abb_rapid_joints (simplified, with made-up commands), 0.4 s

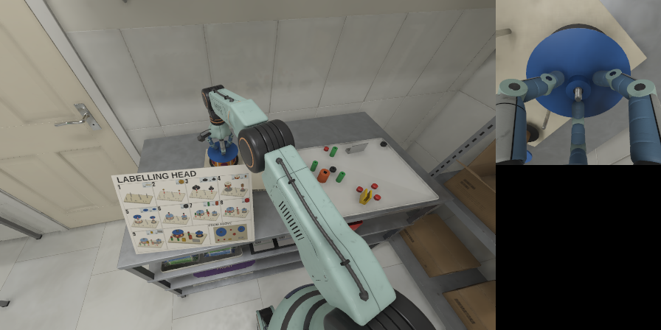R joints -15 65 37 -1 74 13, 674 177 952, 0 0 -100, 100 4 0, 43, tips 0 -28 146, 25 15 146, -27 15 146. Torso joints 316. Base. Head -12 50. Camera 45 194 1564, 63 -14 -76, -21 -98 0
MoveAbsJ [-14.6,64.8,36.8,-1.3,74.2,12.8], v10, fine, tool0;
g_MoveTo 42.8;
Set_thumb [0.0,-28.5,146.4];
Set_index [24.8,14.6,146.2];
Set_middle [-26.9,15.1,146.3];
Set_torso [315.9];
Set_base [0.0,0.0,0.0];
Set_head [-12.1,49.6];

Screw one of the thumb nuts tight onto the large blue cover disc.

MoveAbsJ [-11.7,54.8,46.3,-1.0,74.3,4.0], v200, fine, tool0;
g_MoveTo 41.3;
Set_thumb [0.0,-29.1,146.4];
Set_index [24.6,14.7,146.2];
Set_middle [-24.8,14.1,146.2];
Set_base [0.0,0.2,0.0];
